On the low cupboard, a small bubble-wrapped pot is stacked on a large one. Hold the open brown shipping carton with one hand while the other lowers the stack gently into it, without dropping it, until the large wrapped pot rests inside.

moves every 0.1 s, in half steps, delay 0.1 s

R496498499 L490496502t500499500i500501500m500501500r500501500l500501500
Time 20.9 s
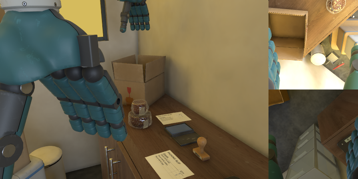C518 R473540310500600499543501590157t500404681i543593684m514593684r486593684l457593684e398501335 L496507519499600500457500410157t500597680i543407683m514407683r486407683l457407683e426449563

R495502506504498495500t500504500i500495500m500495500r500495500l500495500 L492500509501494498500t500494500i500506500m500506500r500506500l500506500
R495506519510494488500 L493510515505486497500t500488500i500512500m500512500r500512500l500512500
R494512529518490479500t500504500 L495518522509478495500t500488500i500512500m500512500r500512500l500512500
R495518537522488471500t500503500i500496500m500496500r500496500l500496500 L497524529511468493500t500490500i500511500m500511500r500511500l500511500
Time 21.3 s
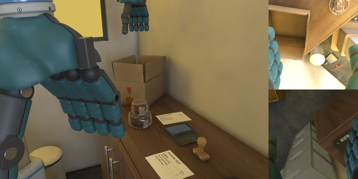C518 R473542315508599506538491592155t500408681i543588684m514588684r486588684l457588684e393506334 L497509522501600504466504406144t500587681i543418684m514418684r486418684l457418684e426450564

R493528549524488465500t500503500i500496500m500496500r500496500l500496500 L499532536511458491500t500490499i500510500m500510500r500510500l500510500
R493534562528486458500t500503500 L498538543512452489500t500491500i500504500m500504500r500504500l500504500
R491536570530488455500t500501500i500501500m500501500r500501500l500501500 L498540546510448488500t500497500i500504500m500504500r500504500l500504500
R491536573530494455500t500508503i500497501m500497501r500497501l500497501 L500540547509444486500t500497500
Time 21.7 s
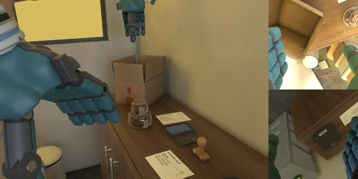C518 R473550328536590526523465591148t500411681i543585684m514585684r486585684l457585684e376523334 L498519530504599513503513401126t500578681i543425684m514425684r486425684l457425684e424451565

R491534576532500456500t500500499i500501500m500501500r500501500l500501500 L499540548509444484500i500501500m500501500r500501500l500501500
R490534580536506457500t500505501i500497500m500497500r500497500l500497500 L497542547507446482500t500490501i500503500m500503500r500503500l500503500
R490532580541512461500t500510503i500496501m500496501r500496501l500496501 L497540547504448483500t500501500i500499500m500499500r500499500l500499500
R488528576545518468500t500514503i500494501m500494501r500494501l500494501 L495538546504450483500t500494500i500503500m500503500r500503500l500503500
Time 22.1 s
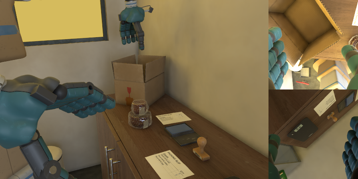C518 R472557346562565544511438578141t500416683i543582684m514582684r486582684l457582684e356538343 L500529541509598520545514412120t500573681i543428684m514428684r486428684l457428684e421452567

R486528572552522473500t500497499i500501500m500501500r500501500l500501500 L497536544505452481500t500502499i500499500m500499500r500499500l500499500
R486526564552524478500t500499499i500501499m500501499r500501499l500501499 L495534540504458483500t500496500i500502500m500502500r500502500l500502500
R486522557551524486500t500491497i500504499m500504499r500504499l500504499 L495530535503464484500t500503499i500499500m500499500r500499500l500499500
R486520551552522491500t500493497i500503499m500503499r500503499l500503499 L494526532503470484500
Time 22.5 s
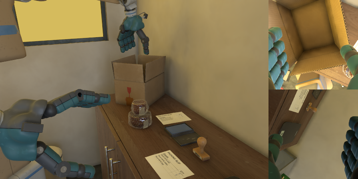C518 R470563361579536550510412547138t500418683i543582684m514582684r486582684l457582684e342547360 L500538550513596527573509433119t500573681i543428684m514428684r486428684l457428684e419455568

R487518544549520494500 L495520527503474484500
R489514535544516498500 L495514522503480487500
R491510529535512498500 L496510515501484490500
R493506520527510499500 L495508512501488493500
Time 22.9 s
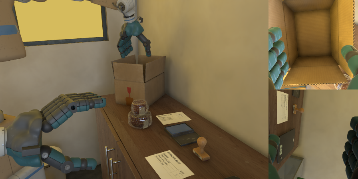C518 R468566370586516548511402514146t500413681i543584684m514584684r486584684l457584684e336549372 L500543555517594530584502446122t500575680i543427684m514427684r486427684l457427684e417456569

R494502513518506500500 L495502506501494496500
hold
L494494500
hold
